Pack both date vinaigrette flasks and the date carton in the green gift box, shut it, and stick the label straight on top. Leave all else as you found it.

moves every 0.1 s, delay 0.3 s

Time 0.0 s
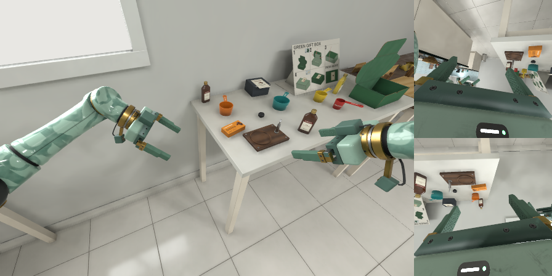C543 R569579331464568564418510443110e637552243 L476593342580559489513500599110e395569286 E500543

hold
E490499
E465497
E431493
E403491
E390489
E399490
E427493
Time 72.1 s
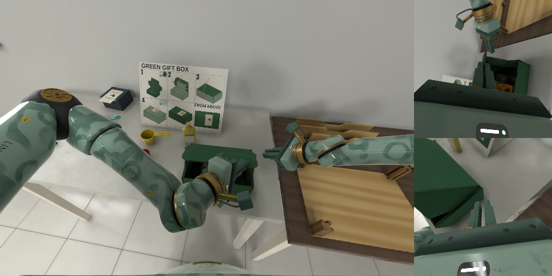C549 R555626344451573548561490578009e621537282 L527599313568533566494591460002e431552309 E500549

R500500500499500500503 Le485532484
hold
R500500499500500500497e504505496
R500499500e505507495
Re506509494
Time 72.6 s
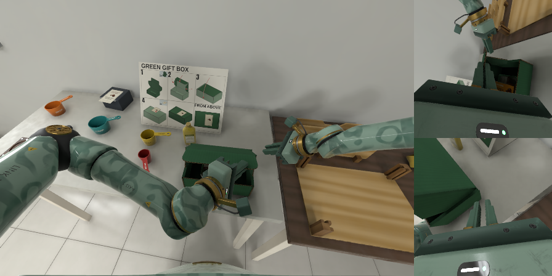C549 R556625347451575545558490581012e618533286 L527599313568531567494593463002e423569302 E500549

hold
R499500499e508513491
Re509517489
R500500499501500500503e510521487
R500500500501500500503e509521487
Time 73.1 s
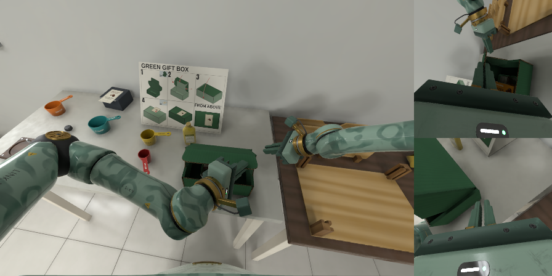C549 R556625347451575545558490581007e620535284 L527599313568530567494593463002e423571301 E500549

Re508521487
R500499500e506520488
Re505521488
Re504521488
R500500499500500500503e503522488
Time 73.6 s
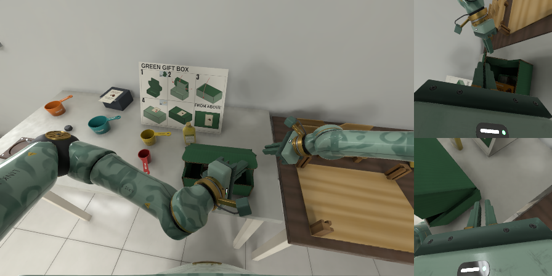C549 R556625347451575545558489581010e624546278 L527599313568531567494593463002e423571301 E500549

Re501522489
R499501503499498499496e498519495 L500500500503500499500
R500506515496489496500e487512514 L499505499511500498500e499517491
R496511526492479493500 L499509498519500497500e500526486
R484515527491476493500 L499512498523500497500e503525486
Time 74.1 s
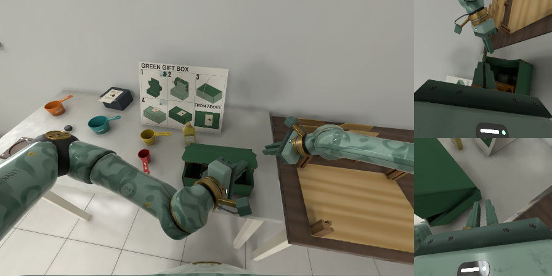C549 R556625346451575545558489581013e626557271 L527599313568531567494593463002e423570301 E500549

R472520520492477493500 L499512499524500497500e506520489
R467522512494481494500 L499512499524500497500e508517491
R469521505495485495497 L499512500524500497500e510515492
R481515496497492496500 L499512501523499497500e512514492
R492508490 L500512502521499497513
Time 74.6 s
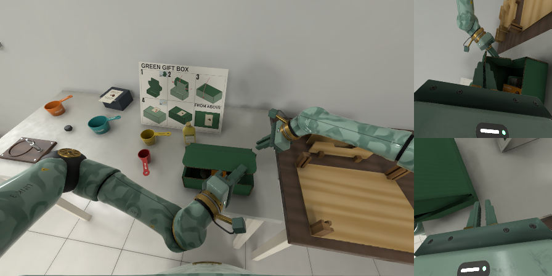C549 R550632357449584518528496596009e611563287 L527603312569505572499600494003e424580296 E500549

R498503490 L501515503512500498500
L501519505502500500500
L500513506
hold
L499502502
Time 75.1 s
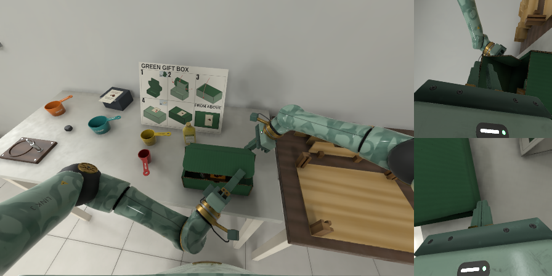C549 R541638356451587507514500599000e602566293 L527610313568475569505595530016e429587292 E500549

hold
L499503503497499501510
L500509506491499502500
L500515510484500503515
L501515510480500503500e496492506
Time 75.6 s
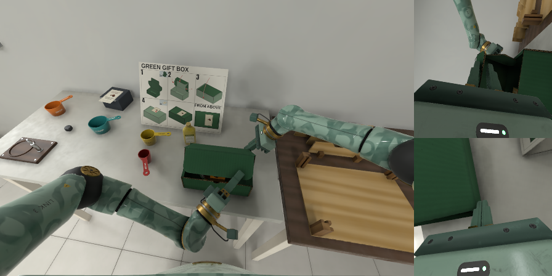C549 R541638356451587507514500599000e602566293 L527613314568475569505595529016e430588292 E500549

L500511508479499503512e495490507
L500507505479499503500e494489508
L500504503480500503500
L500502501480500503500
L500501500480500503503
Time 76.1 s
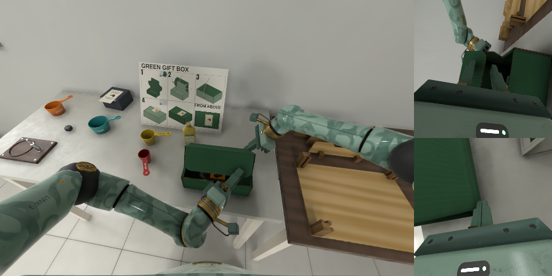C549 R541638356451587507514500599000e602566293 L528618317569496572501600505034e428586293 E500549

L499500499480500503500
L499500498479500503505e496482510
L499501497479500503500
L500501496480500503507
L500501495480500503500
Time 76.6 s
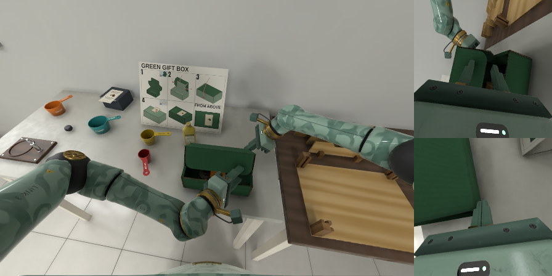C549 R541638356451587507514500599000e602566293 L528619317568524569496596471038e425580297 E500549

L500502495480500502508e500479510
L499506494482501502500
L499510492486501502506
L499516491491500502500
L499522491
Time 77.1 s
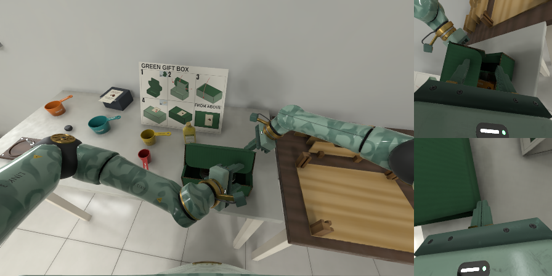C549 R541638356451587507514500599000e602566293 L527620315566547558492582443058e424571302 E500549

L499525491499500501500
L499526492501501500503
L499525494502500500500
L499524495503500500500e503516492
L499516497
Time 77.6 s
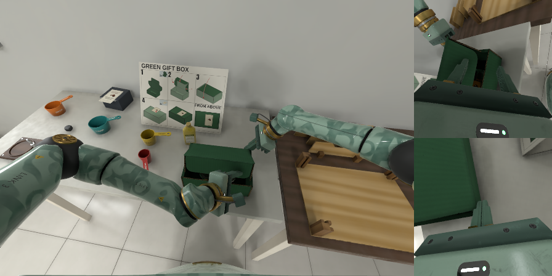C549 R541638356451587507514500599000e602566293 L527628311565557550490572431064e424573301 E500549

L499506497
L497500485
L495498473
L496498478
hold
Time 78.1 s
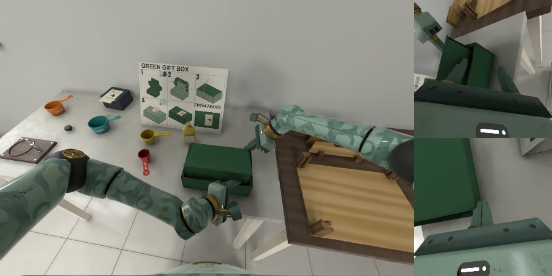C549 R541638356451587507514500599000e602566293 L527637309566554552490575434067e425580297 E500549

hold
hold
L496481504497498502477e498486509
L492463509494496504460e496472517
L490454513492496506470
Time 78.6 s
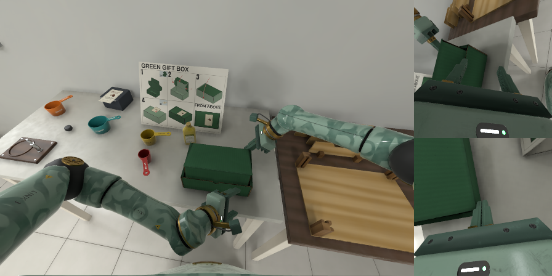C549 R541638356451587507514500599000e602566293 L525636301566555552490574434067e423583294 E500549

L489455516491496506473
L490461522492496505500
L491471529494497504500
L494485538e494468509
L496498543
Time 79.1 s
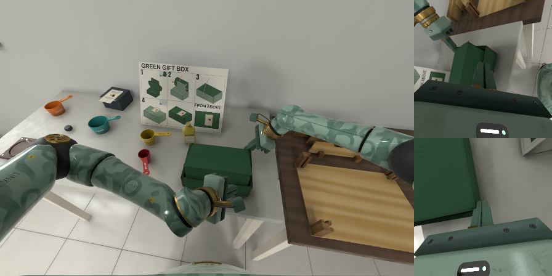C549 R541638356451587507514500599000e602566293 L521620306559564549489566426000e421570301 E500549

L497511530
L497520512499500500500
L497527497
L497529491
L498527491
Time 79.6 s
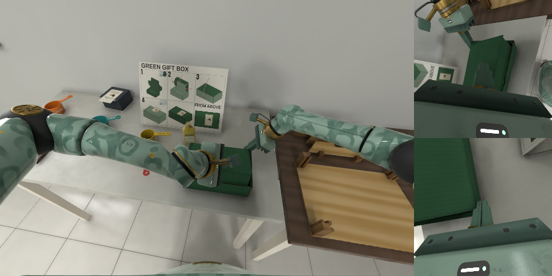C549 R541638355451587507514500599000e602566293 L518614324555569547488562422000e418557305 E500549

L498523494
L499519496
L499516496500500501500
L500509497
hold
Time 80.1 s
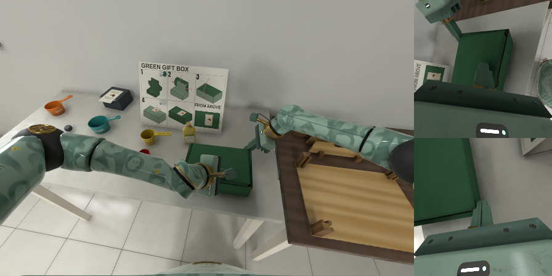C549 R541638356451587507514500599000e602566293 L517628322555569547489561422000e418567302 E500549

hold
R506487502 L497484495e497488504
R513470505 L491467493500499501510e490479505
R518457502 L476468499502496502507e479478501
R517458492500501501500 L461483505503494503500
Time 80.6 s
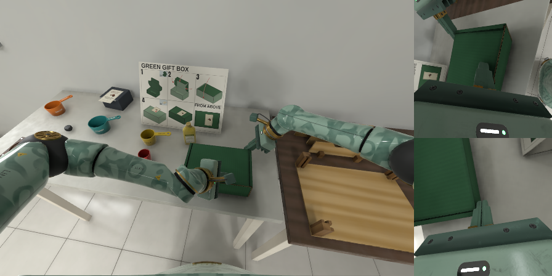C549 R541638356451587507514500599000e602566293 L517631322555569547488562422000e419570301 E500549

R512468477501503502500 L451493510503493503503
R508480464502506503500 L447496512504492504507
R505488454502507504500 L445497511504492505500e462489481
R504490450501508505500 L445497511505492505503e463488479
R503491450501508506500 L445497511505492504500e464489476
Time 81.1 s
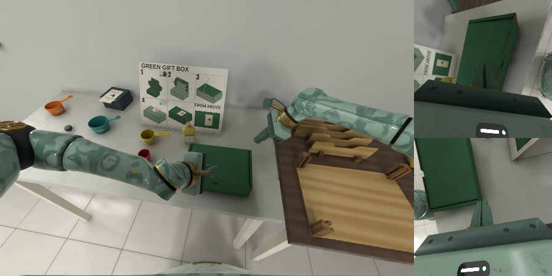C549 R548621353450586509516499599001e613557288 L502621323548570553492564424005e406562299 E500549

R504491450502508506500 L445497511504492504504e466489474
R504491450502508505500 L445497510504492504500e468489472
R503491453501507505500 L445497510504492505503
R501494470500504503500 L445497510504492505500
L444496510504492504504
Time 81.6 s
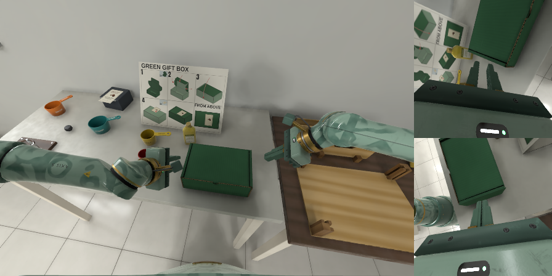C549 R551615328446582520530497595001e630552267 L474619329535568564497569428018e387556287 E500549

R500500499500500501500 L444496510504492504500
L444496510504492504500e481488469
R500500499 L445496509505492505500
L445495508505492505504
L445495507504492504500
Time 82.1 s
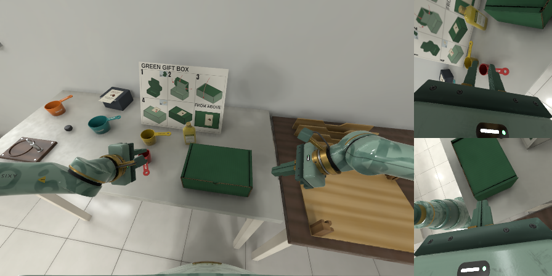C549 R552613316444579525537497593001e635549256 L445617334520565573502574433025e373551270 E500549

L445495508504492504500
L445495507504492504500
L445494507504492504500
L445493506504493504500
L449494505504493504500
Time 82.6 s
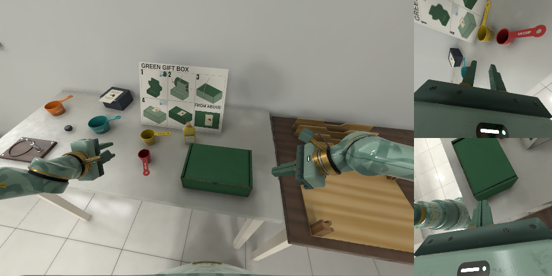C549 R552613316444579525537497593001e635549256 L416615339504560580505580440029e365546254 E500549

L467496503
L488499501501498501500
hold
hold
L500499500
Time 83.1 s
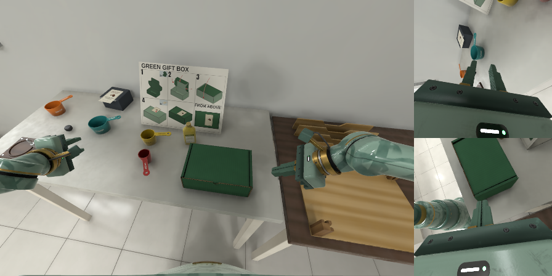C549 R552613316444579525537497593001e635549256 L390613342491555583507584445029e363544244 E500549

hold
B500502499
B501507495
B502514490
B503522485
B504530480
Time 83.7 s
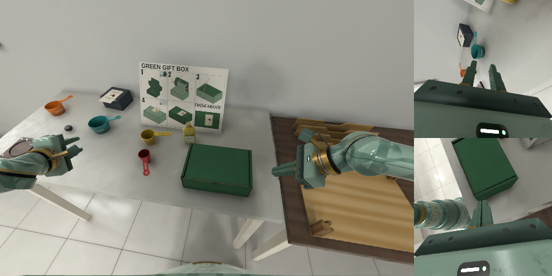C549 R552613316444579525537497593001e635549256 L390612342490555583507584446029e363544244 E500549

B506537476
B507543472
B507548468
B508552465
B509555463
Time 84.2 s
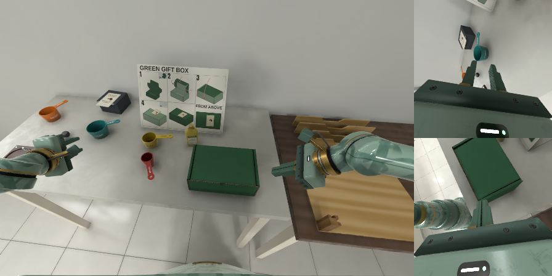C549 R552613316444579525537497593001e634549256 L390612342490555583507584446029e362544244 E500549

L500500500 B510558462
B510559461
B509559461
B509557462
B509555464
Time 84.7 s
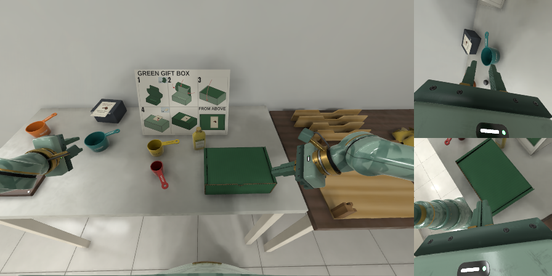C549 R552613316444579525537497593001e635549256 L390612342490555583507584446029e363544244 E500549

B508552465
B507547469
B507541473
B506535477
B504529481
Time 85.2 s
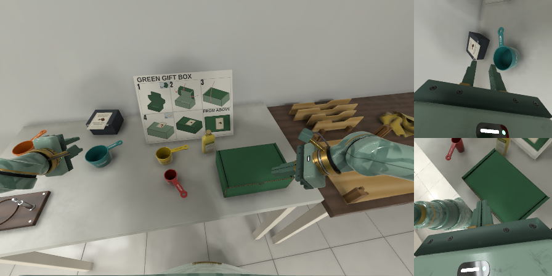C549 R552613316444579525537497593001e635549256 L390613342491555583507584446029e363544244 E500549

B503521486
B502512491
B500505496
hold
hold
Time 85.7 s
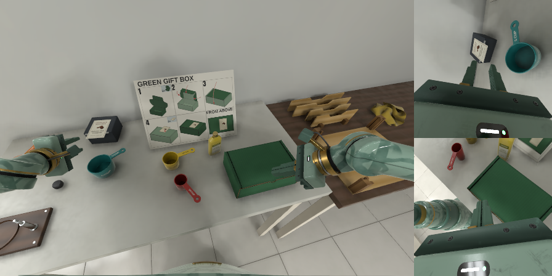C549 R552613316444579525537497593001e635549256 L390613342491555583507584446029e364544244 E500549

hold
hold
hold
hold
L492505518
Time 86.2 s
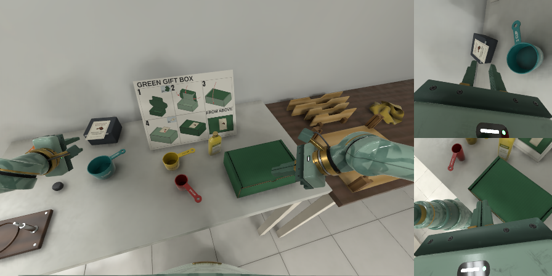C549 R552613316444579525537497593001e635549256 L390612342490555583507584446029e363544244 E500549

L484512537
L480515546
L481513543500499500500
L489507526
L496501509
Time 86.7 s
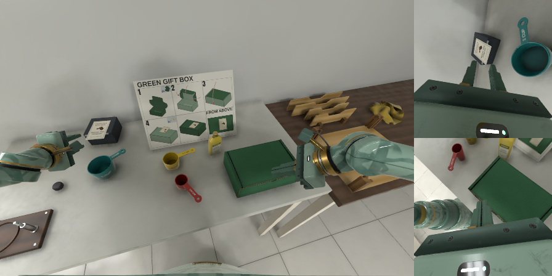C549 R552613316444579525537497593001e635549257 L386615350491555583507584446029e364545250 E500549

L499499500
hold
hold
hold
L500500500
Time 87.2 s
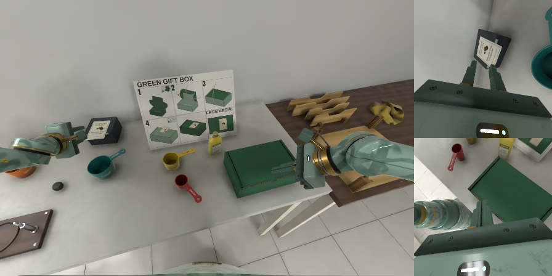C549 R552613316444579525537497593001e635549256 L381619362490555583507584446029e367548259 E500549

hold
hold
L500520502501501501500
L500538505
L499537509
L498523513
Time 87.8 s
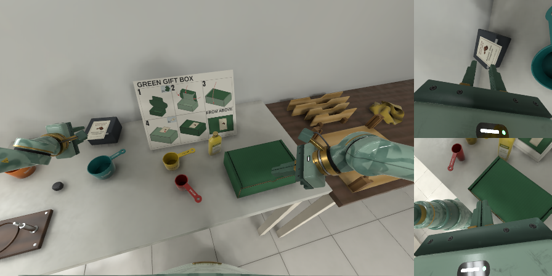C549 R552613316444579525537497593001e635549256 L381619362490554583507584446029e367548259 E500549

L498511516
L498504517e509503516
L499501511
L499500504
hold
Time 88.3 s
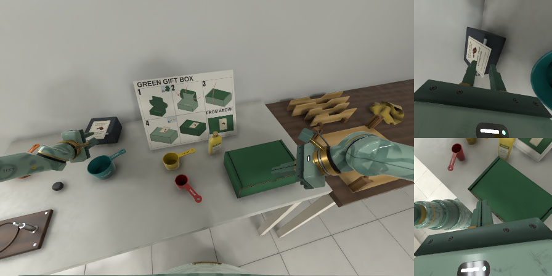C549 R552613316444579525537497593001e635549256 L381633368490554584506584446029e372557267 E500549

L500499499
L500499500500500500471
hold
hold
hold
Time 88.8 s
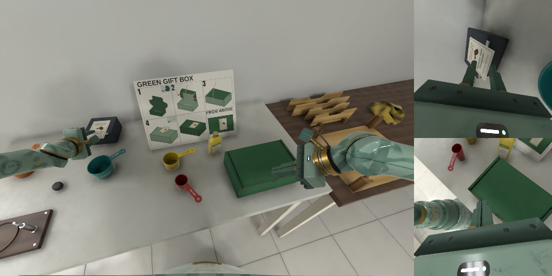C549 R552613316444579525537497593001e635549256 L381633370490554584506584446029e374557270 E500549

hold
L500504502
hold
hold
hold
